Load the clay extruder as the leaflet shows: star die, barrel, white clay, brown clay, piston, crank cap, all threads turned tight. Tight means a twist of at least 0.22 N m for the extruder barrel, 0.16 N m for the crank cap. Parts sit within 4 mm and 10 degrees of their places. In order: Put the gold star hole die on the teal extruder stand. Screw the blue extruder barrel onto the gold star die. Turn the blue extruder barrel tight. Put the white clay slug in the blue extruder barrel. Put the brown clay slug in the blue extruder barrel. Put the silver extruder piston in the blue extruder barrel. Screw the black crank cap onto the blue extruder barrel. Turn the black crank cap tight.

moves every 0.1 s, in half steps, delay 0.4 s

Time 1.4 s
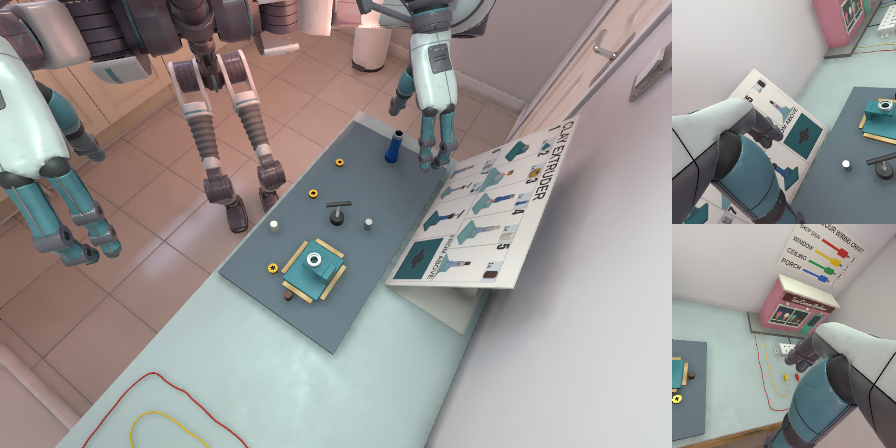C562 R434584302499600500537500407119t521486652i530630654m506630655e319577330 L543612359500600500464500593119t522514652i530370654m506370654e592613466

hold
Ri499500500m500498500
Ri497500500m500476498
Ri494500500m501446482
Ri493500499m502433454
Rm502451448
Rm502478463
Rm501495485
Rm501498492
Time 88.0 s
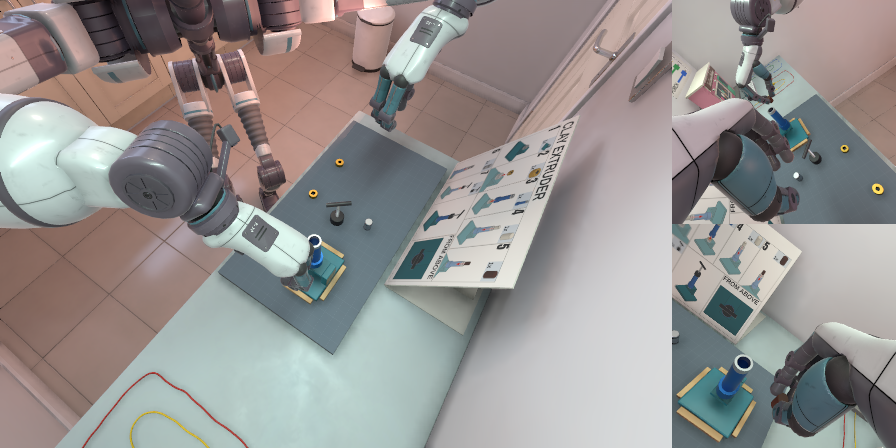C562 R487625296500600500591500458006t520543653i535570655m508569654e350581317 L534606368501600500559500581033t521469653i534415655m509416654e590599482

R520534525501492499500
R503528506501498499500
Re500500500
hold
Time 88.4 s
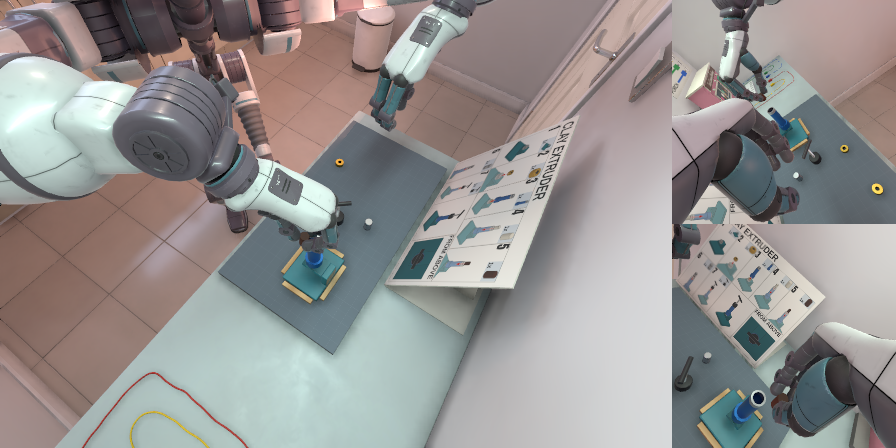C562 R496614307500600499598500480005t520543653i535569655m508569654e358578317 L534606368501600500559500581033t521469653i534415655m509416654e590599482

hold
hold
R499504499501500499500
R496508496503500494500
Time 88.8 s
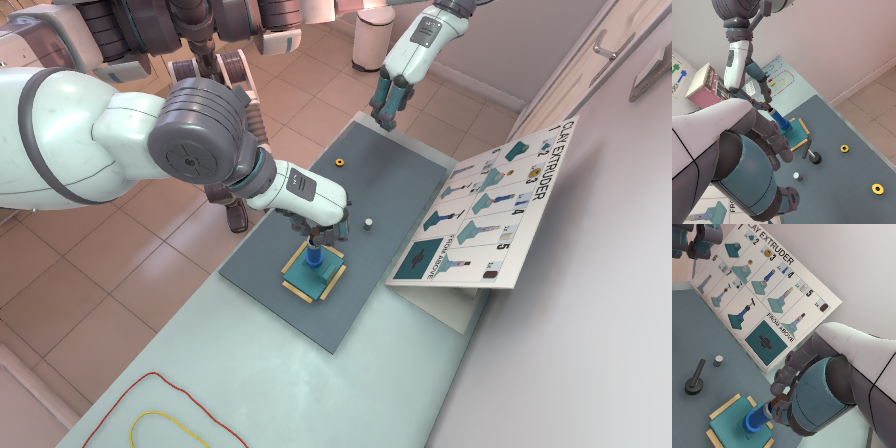C562 R499619310500600500599500483005t521543653i535569655m508569654e360581316 L534606368501600500559500581033t521469653i534415655m509416654e590599482

R496510496504500493500
R497512494504500493500
R500512497
R501512499
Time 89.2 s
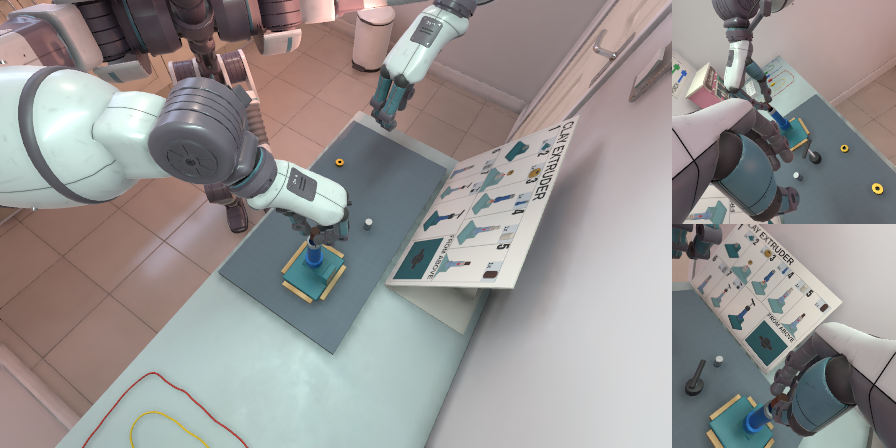C562 R499619310500600501599500483005t521543653i535569655m508569654e360580316 L534607368500600500559500581033t521469653i534415655m509416654e590599482

R501512501
R500512500
R500510500
hold
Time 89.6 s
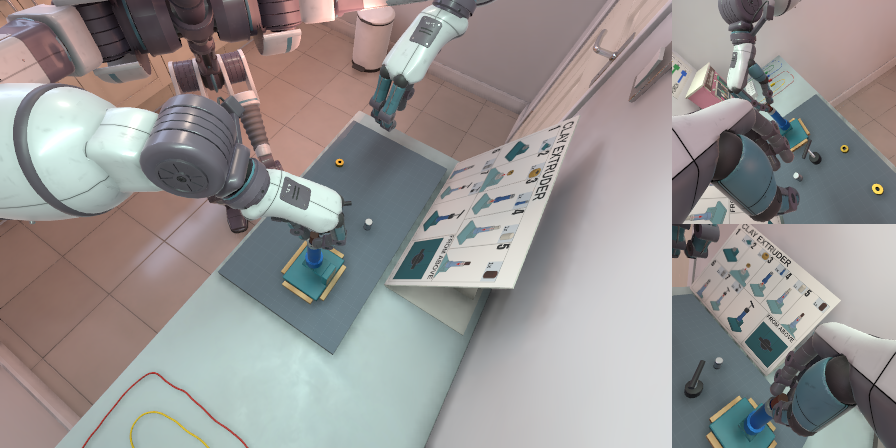C562 R498622309504600503599496483005t521543653i535569655m508569654e358584315 L534606368500600500559500581033t521469653i534415655m509416654e590599482

R499502501
hold
hold
Rt502507498i498494498m500499499
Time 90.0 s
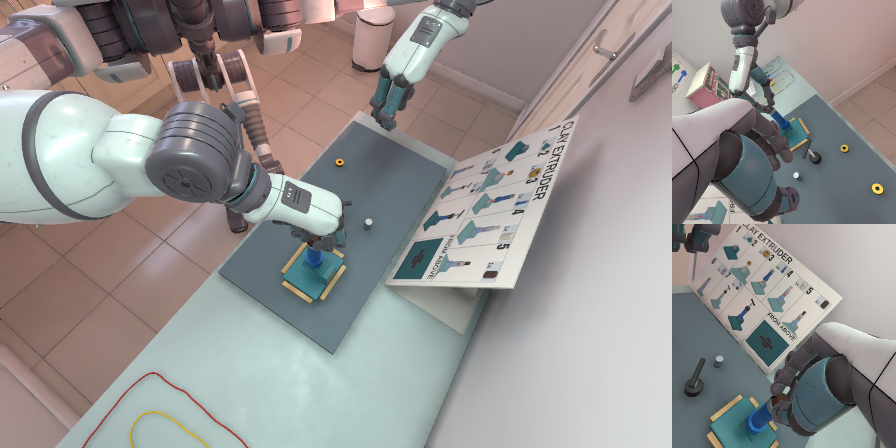C562 R499624309504600503599496483005t521543653i535569655m508569654e358585315 L534606368500600500559500581033t521469653i534415655m509416654e590599482

Rt501502500i499498500
Rt500499500i500501500m500501500
hold
Ri500501499m500501500
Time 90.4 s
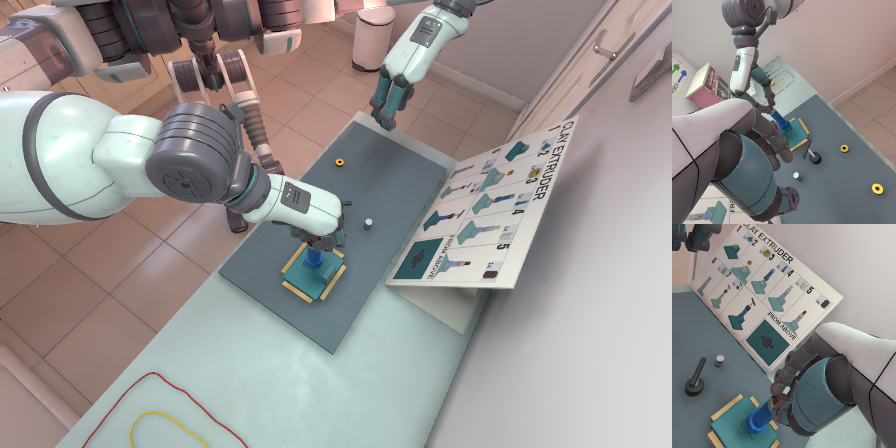C562 R498624309504600503599496483005t521543653i535569655m508569654e357585315 L534606368500600500559500581033t521469653i534415655m509416654e590599482

Rt500499500m500502500
Rt500497500i500503500m500504500
Rt500495500i500504500m500505500
Rt500497500
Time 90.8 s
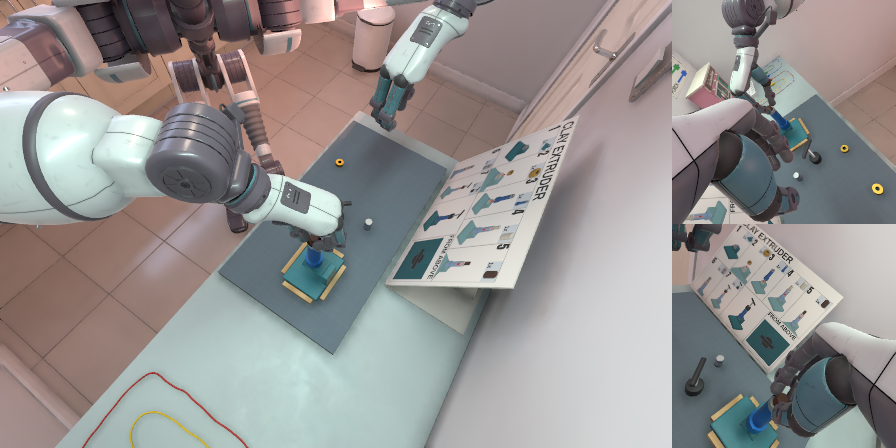C562 R498624309504600503599496483008t520541653i535571655m508570654e357585315 L534606368500600500559500581033t521469653i534415655m509416654e590599482

Rt501500500i499504500
Rt501502500i499502500m500502501
Rm501501501
hold
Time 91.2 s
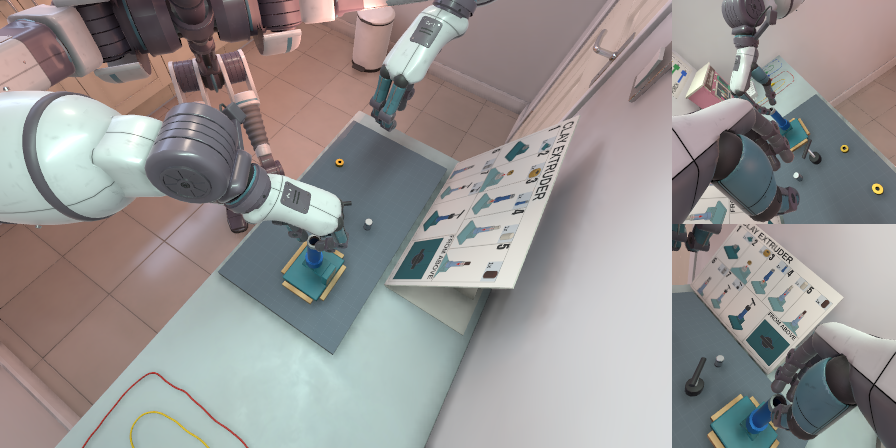C562 R498624309504600503599496483016t520538653i535574655m508574654e357585315 L534606368500600500559500581033t521469653i534415655m509416654e590599482

hold
R495478494500504500500t500497500i500503500m500504500 L499520487t500499500i500501500m500501500
R486458485500510500500t500493500i500507500m500507500 L498542472500502500500
R463450463500522500500t500493500i500507500m500508500e468462516 L496566455
R441462443500534503500 L495578445500504500500
R423472430500540503500 L493586440500504500500
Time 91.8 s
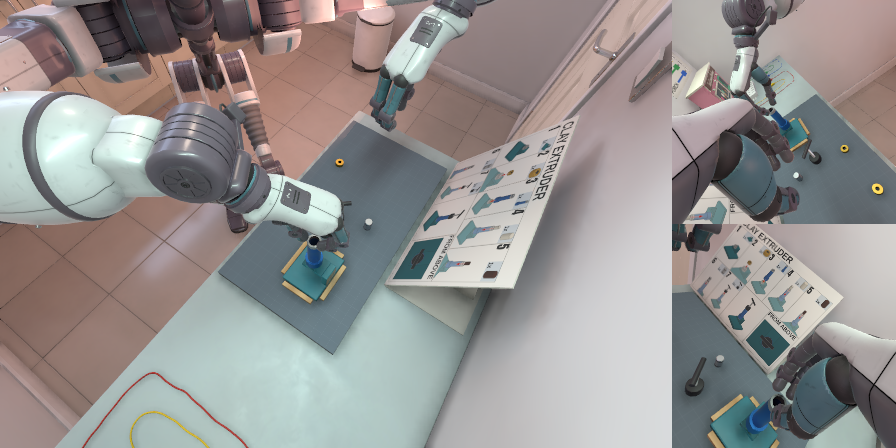C562 R498624309504600503599496483017t521539653i534577655m509576655e357585315 L534606368500600500559500581033t521469653i534415655m509416654e590599482

R420482427500542503500 L493586440500504500500e503508465
R419484425500542503500 L495588439500504500500e501504460
R420484427498542504500 L495586439499504499500
R420486427498542504500 L495588442499504499500
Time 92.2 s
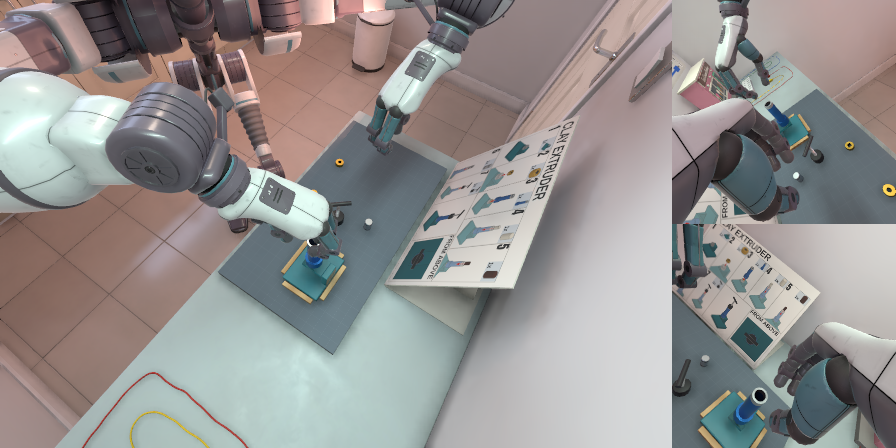C562 R492616303504600503595497470031t521533653i534584655m509584655e352579317 L534618360500600500560500580031t521468653i534416655m509416654e590601477

R423486427498542504500e461482520 L495584447497504500500
R422486425498542504500 L497570462
R423482427497540503500 L498552477499502501500
R422484428498540504500e474506508 L500526492
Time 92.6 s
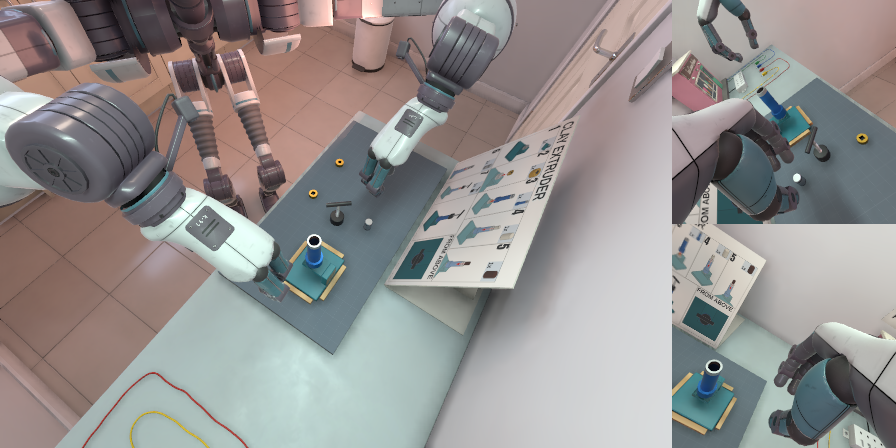C562 R476612288503600502582499443032t521532653i534584655m509585655e340576321 L533635348500600501562499578031t521468653i534416655m509416654e591602469

R426484432498536504500e483512502
R440490444498524504500e483514502 L500500500
R459494459
R479498478
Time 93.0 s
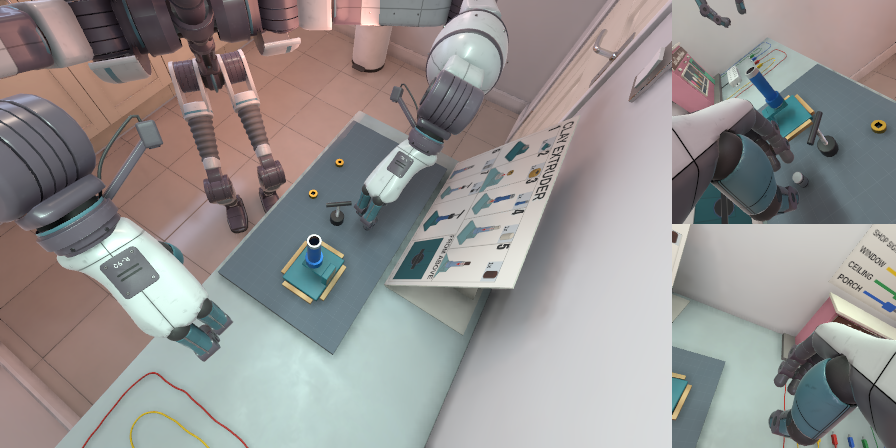C562 R460609273502600501563500422032t521532653i534584655m509585655e333574324 L532650340500600501564500577031t521468653i534416655m509416654e591606462

R492498491499500501500
hold
hold
hold
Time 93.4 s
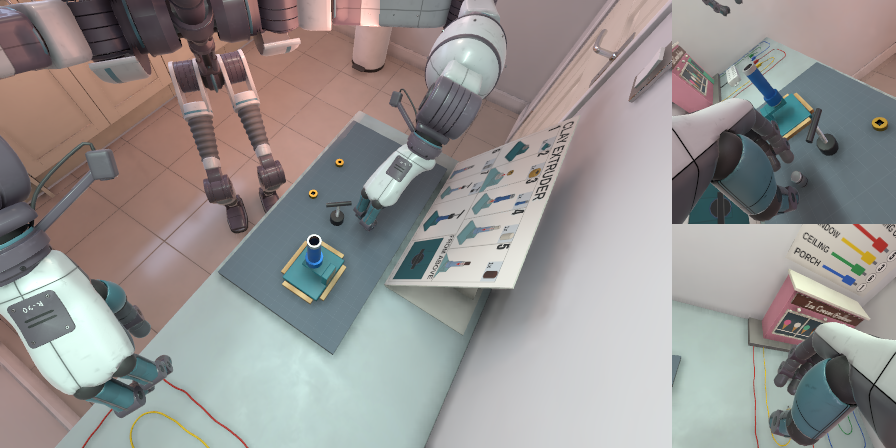C562 R447607261500600501548500412032t521532653i534584655m509585655e329577325 L532651339500600500564500577031t521468653i534416655m509416654e591607462

L499502499
L496506498
L496510498
L493510498
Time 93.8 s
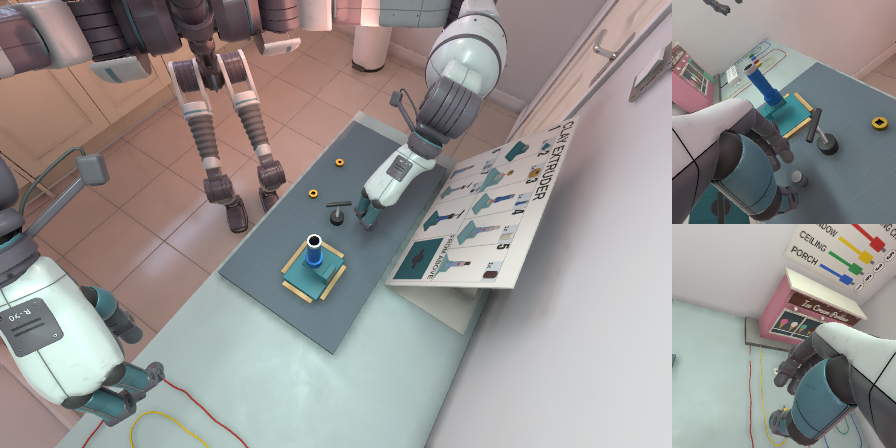C562 R446607260500600500548500412032t521532653i534584655m509585655e329577325 L532651340500600500564500577031t521468653i534416655m509416654e591607462

L494510497e500496497
L494510497e499492496
L496510498e499496496
L496508498
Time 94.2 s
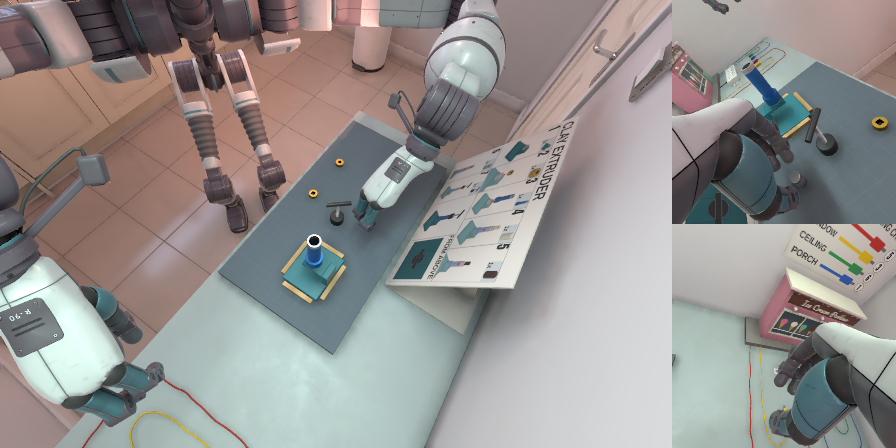C562 R446607260500600500548500412032t521532653i534584655m509585655e329577325 L531652339500600500564500577031t521468653i534416655m509416654e591607462

L497512500
L500512500
L500512500
L500512500
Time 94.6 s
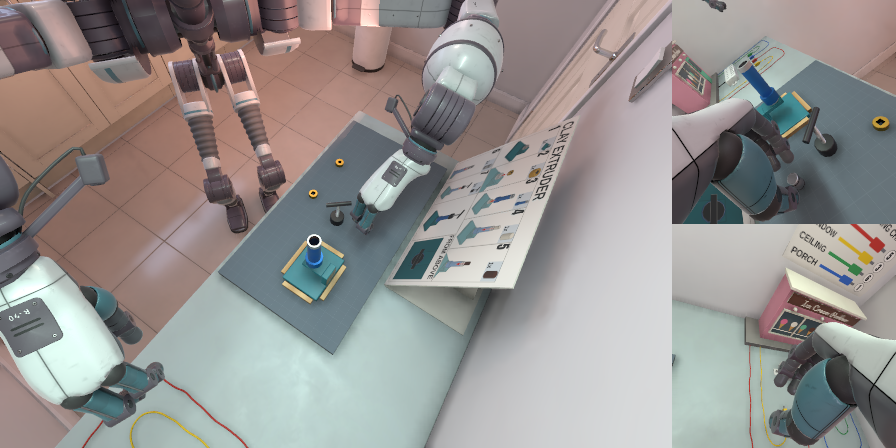C562 R446607260500600500548500412032t521532653i534584655m509585655e329577325 L530654339500600500564500577031t521468653i534416655m509416654e591606461

L500512500
L500512500
L500512500
L500512500
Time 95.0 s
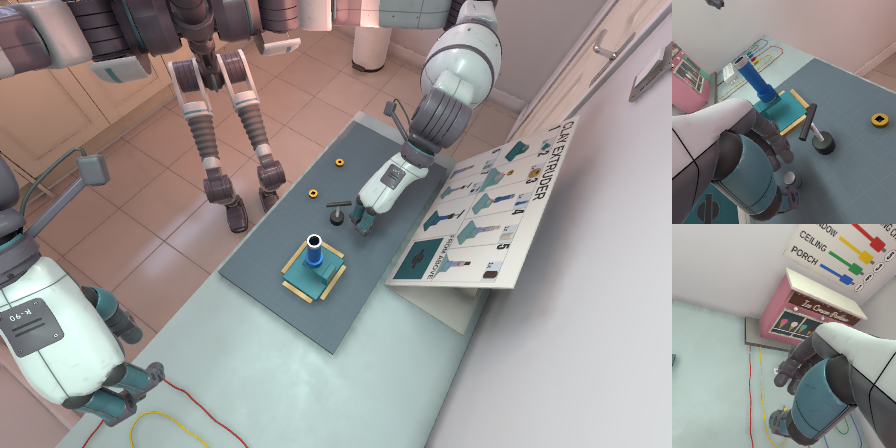C562 R446607260500600500548500412032t521532653i534584655m509585655e329577325 L530656339500600500564500577031t521468653i534416655m509416654e591607461

L500512500
L500510500
L499510501
L500512500
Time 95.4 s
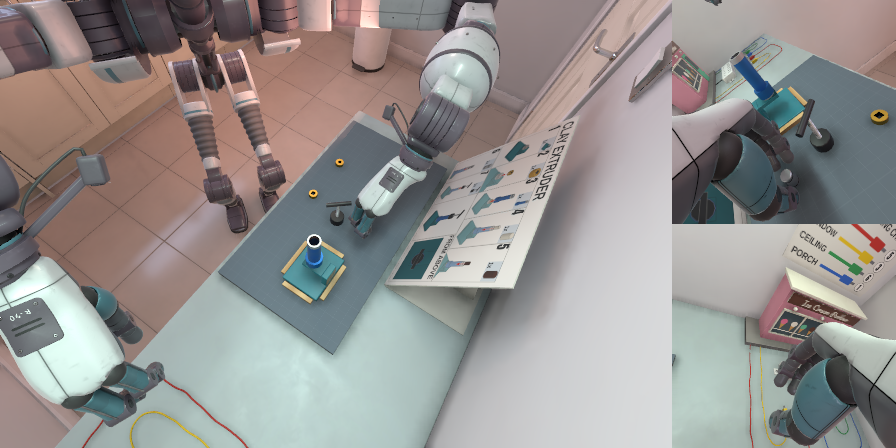C562 R446607260500600500548500412032t521532653i534584655m509585655e329577325 L530659339500600500564500577031t521468653i534416655m509416654e591608461

L500512500
L500512500
L500512500
L500512500
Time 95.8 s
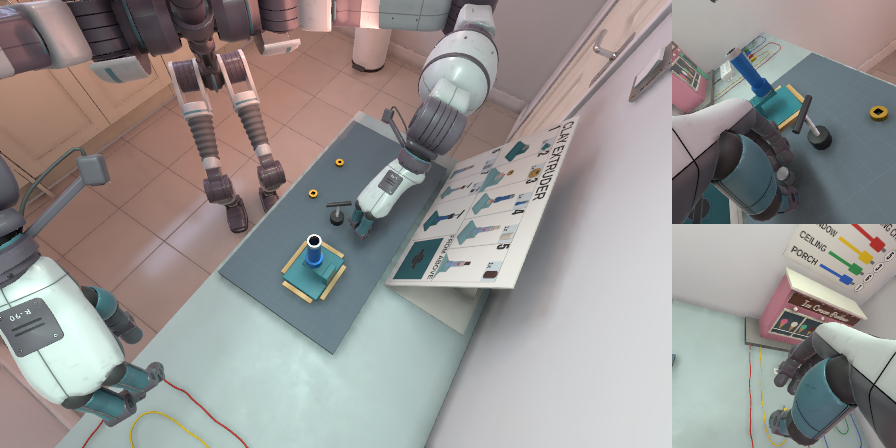C562 R446607260500600500548500412032t521532653i534584655m509585655e329577325 L530661339500600500564500577031t521468653i534416655m509416654e591609461

L500512500
L500512500
L500500500
hold
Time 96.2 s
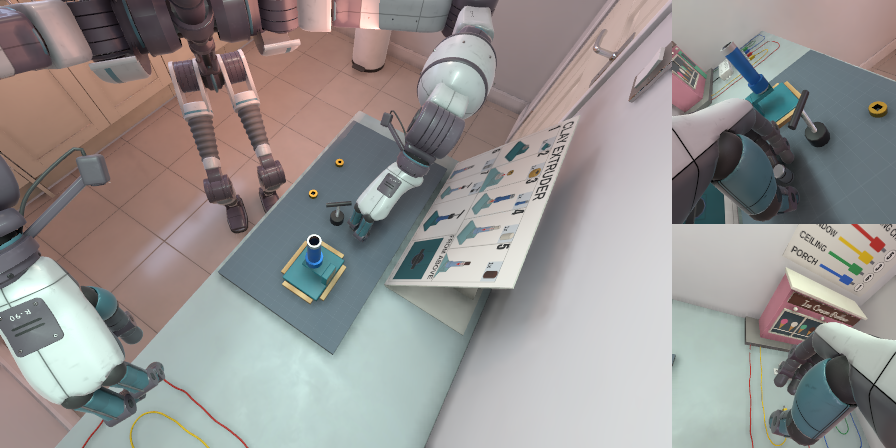C562 R446607260500600500548500412032t521532653i534584655m509585655e329577325 L530664339500600500564500577031t521468653i534416655m509416654e591609461

Lt501500500
hold
hold
hold
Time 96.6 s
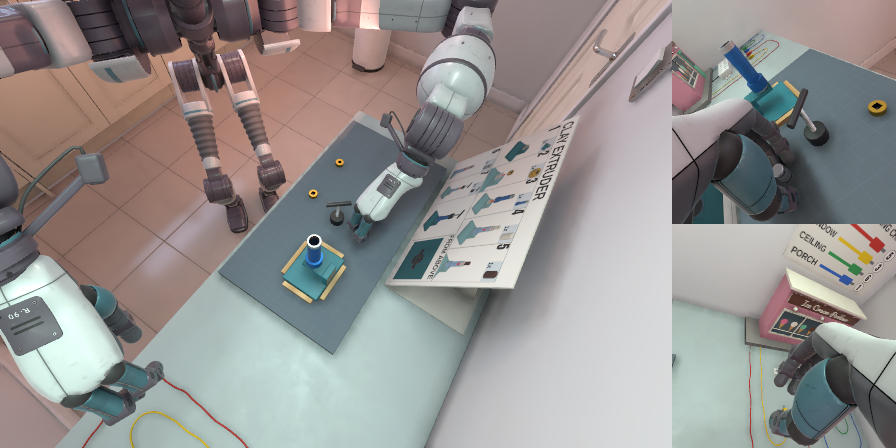C562 R446607260500600500548500412032t521532653i534584655m509585655e329577325 L530664339500600500564500577031t521468653i534416655m509416654e591610461

L500488497
L500476497
L500478497
L499490499
hold
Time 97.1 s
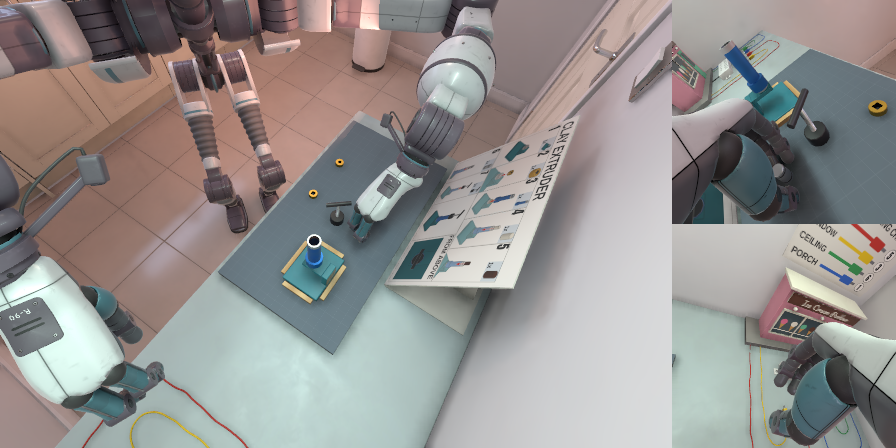C562 R446607260500600500548500412032t521532653i534584655m509585655e329577325 L530664339500600500564500577031t522467653i534416655m509416654e591610461

hold
hold
Lt500497500i500504500m500503500
Lt500495500i500505500m500505500
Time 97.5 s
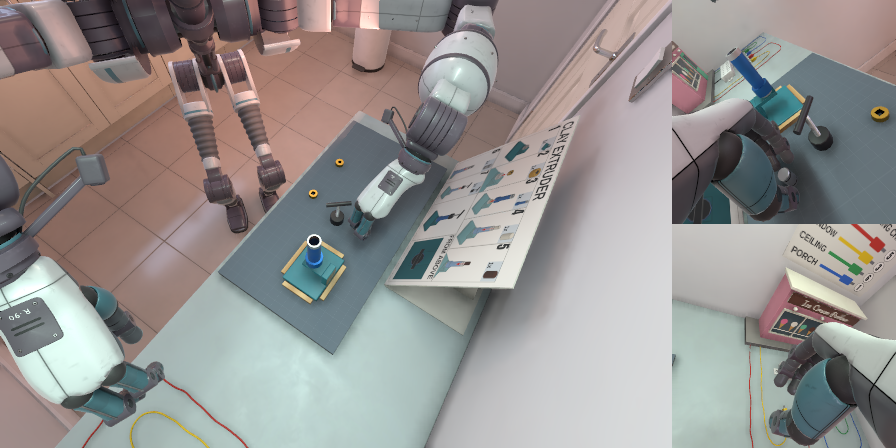C562 R446607260500600500548500412032t521532653i534584655m509585655e329577325 L530660338500600500564500577031t522467653i534416655m509416654e591609461

Li500506500m500505500
Lt500496500i500506500m500505500
Lt500496500i500506500m500505500
Li500506500m500505500
Lt499496500i500506500m500505500
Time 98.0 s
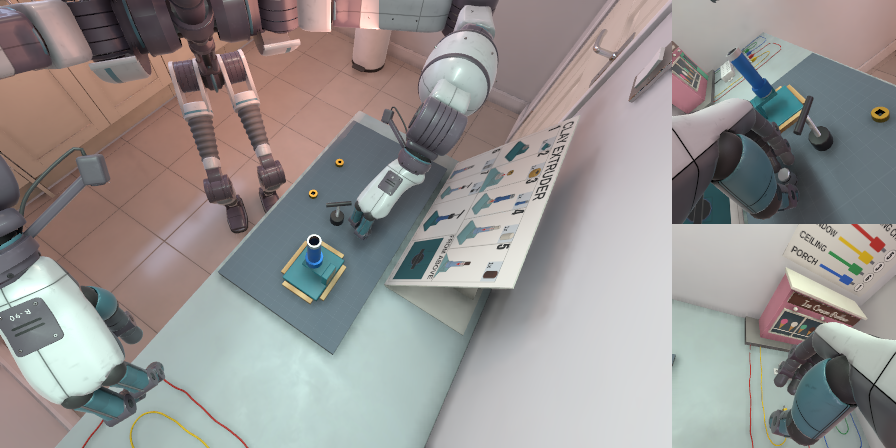C562 R446607260500600500548500412032t521532653i534584655m509585655e329577325 L530660338500600500564500577024t522464653i534420655m509420654e591609460

Lt499496500i500506500m500505500
Lt500499500i500506500m500505500
Lt500498499i499502499m500501499
Lt501494498i499502498m500502498
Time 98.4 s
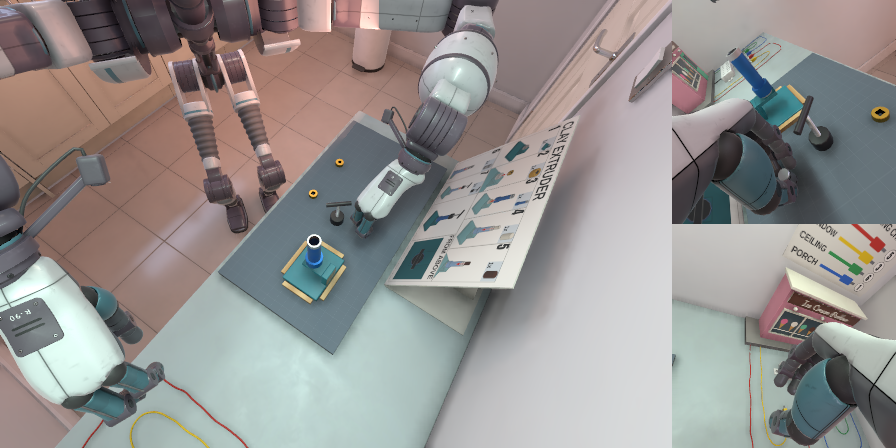C562 R446607260500600500548500412032t521532653i534584655m509585655e329577325 L530660338500600500564500577013t522460653i534427655m509426655e591609460

Lt501489497i499503498m500502498
Lm500503498
Li499505499m499504499
Lm499505498
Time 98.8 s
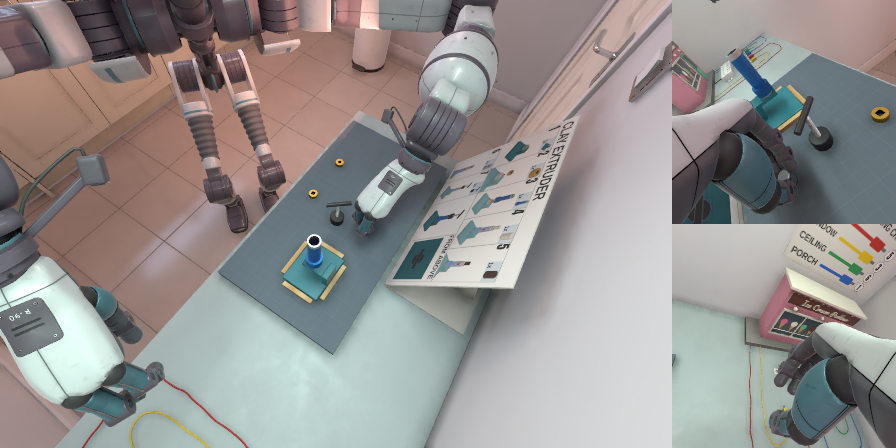C562 R446607260500600500548500412032t521532653i534584655m509585655e329577325 L530660338500600500564500577010t521460653i534431655m509429655e591609460

hold
hold
L500476500
L500448500
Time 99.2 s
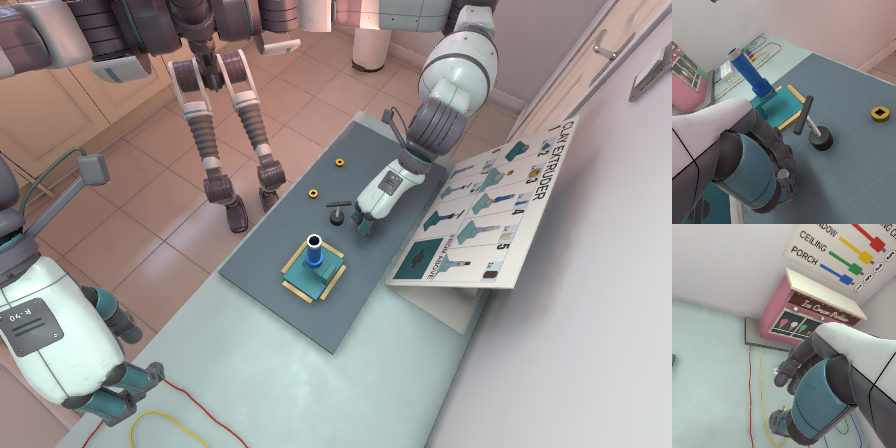C562 R446607260500600500548500412032t521532653i534584655m509585655e329577325 L530660338500600500564500577008t521458653i534430655m509428654e591609460

L497418497e497472491
L493404496500502500500e498464486
L484396485
L474400478501502499500
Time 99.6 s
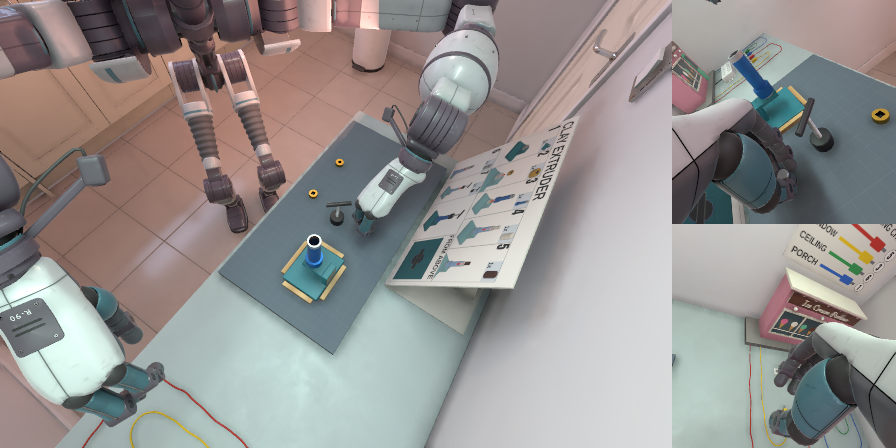C562 R447607260500600500548500412032t521532653i534584655m509585655e329577325 L530658338500600500564500577008t521458653i534431655m509428654e591609460

L460408466
L449416457500502500500e482456432
L439426450500502500500e477452423
L435430446500502500500e473454418
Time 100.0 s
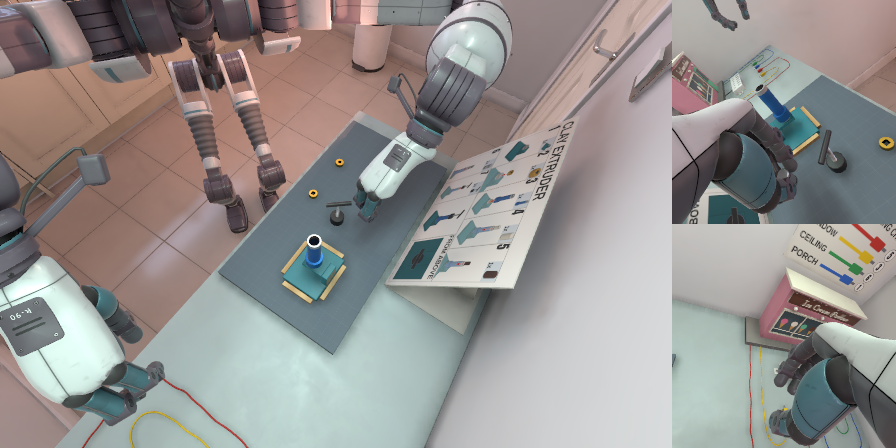C562 R446607260500600500548500412032t521532653i534584655m509585655e329577325 L528639337500600500565500576008t521458653i534431655m509428654e590603458

L431442441e470460418
L428452438500502500500e467466418
L427474437e463470417
L428492438e464478424
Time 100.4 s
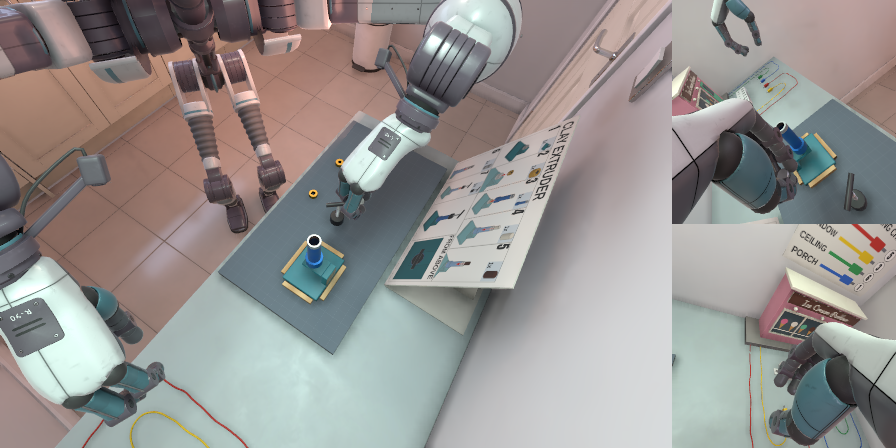C562 R446607260500600500548500412032t521532653i534584655m509585655e329577325 L517622328500600500566500575008t521458653i534431655m509428654e587594445

L452520457e478496450
L477534481e495510483
L497528497
L501512501
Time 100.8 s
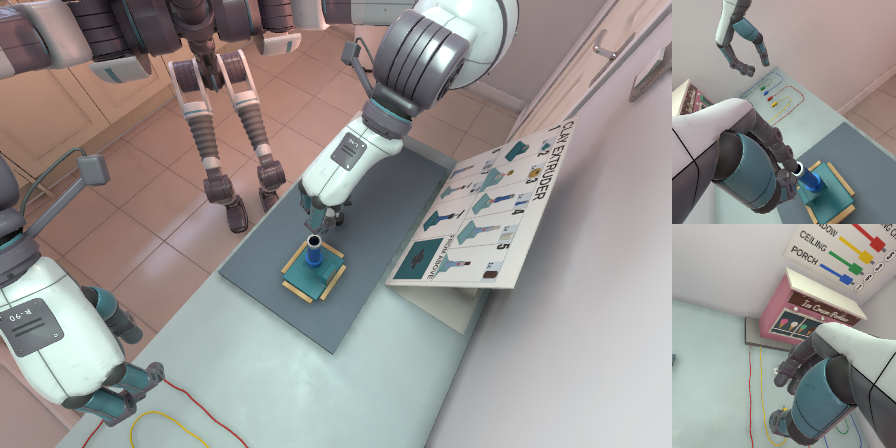C562 R446607260500600500548500412032t521532653i534584655m509585655e329577325 L503614315500600501567499574008t521458653i534431655m509428654e581587427

hold
hold
hold
hold
